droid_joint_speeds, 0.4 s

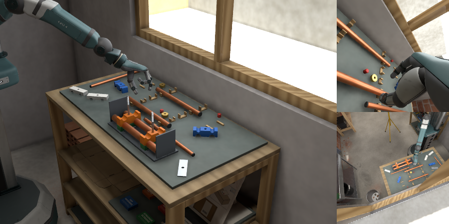R joints -50 50 76 5 -22, 532 575 143, 32 4 -95, 37 91 17, 27, tips 15 18 124, 16 76 125, 6 44 74. Torso joints 611. Base. Camera 1819 -240 853, -71 52 -47, 59 80 -1

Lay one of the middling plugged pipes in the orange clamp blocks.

[-0.09, 0.28, -0.16, -0.07, -0.64, 0.72, 0.000, 0.000, 0.000, 0.000, 0.000, 0.000, 0.000, 0.000, 0.000, 0.000, 0.000, 0.000, 0.000]
